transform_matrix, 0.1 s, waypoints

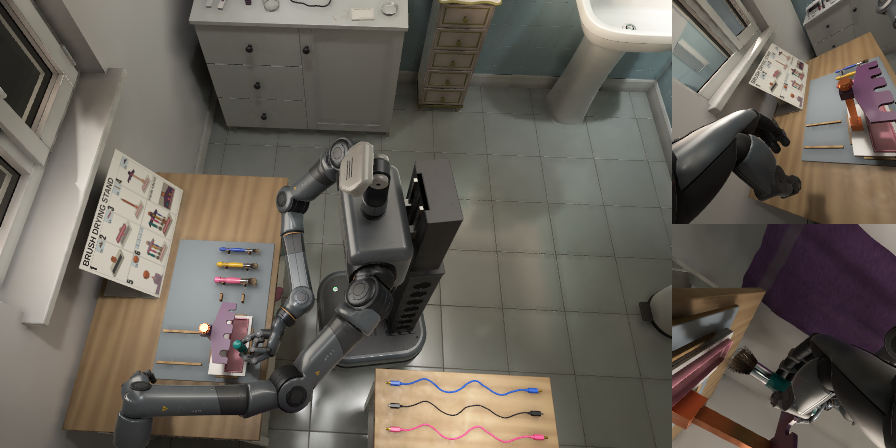R 447 256 142, 99 9 -10, -9 100 2, 20, tips 16 27 124, 25 63 125, 6 64 125, -14 42 57. L 661 374 276, -1 0 -100, -44 90 0, 46, tips 17 -15 124, 26 -78 125, 6 -78 125, -13 -40 66. Base. Camera 204 591 1597, -4 -44 -90, -99 10 -1
right matrix: -0.097 -0.089 0.991 0.447 0.009 0.996 0.090 0.256 -0.995 0.018 -0.096 0.142; gripper: 0.020; thumb: 0.016 0.027 0.124; index: 0.025 0.063 0.125; middle: 0.006 0.064 0.125; ring: -0.014 0.042 0.057
left matrix: -0.900 -0.435 -0.010 0.661 -0.435 0.900 -0.004 0.374 0.011 0.001 -1.000 0.276; gripper: 0.046; thumb: 0.017 -0.015 0.124; index: 0.026 -0.078 0.125; middle: 0.006 -0.078 0.125; ring: -0.013 -0.040 0.066
base: 0.000 0.000 0.000

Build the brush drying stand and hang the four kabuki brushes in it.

right matrix: -0.020 -0.107 0.994 0.457 0.005 0.994 0.108 0.274 -1.000 0.007 -0.019 0.149; gripper: 0.006; thumb: 0.018 0.041 0.121; index: 0.024 0.054 0.123; middle: 0.006 0.058 0.123; ring: -0.013 0.041 0.057
left matrix: -0.900 -0.435 -0.010 0.660 -0.435 0.900 -0.005 0.374 0.011 0.000 -1.000 0.277; index: 0.027 -0.077 0.125; middle: 0.006 -0.077 0.125
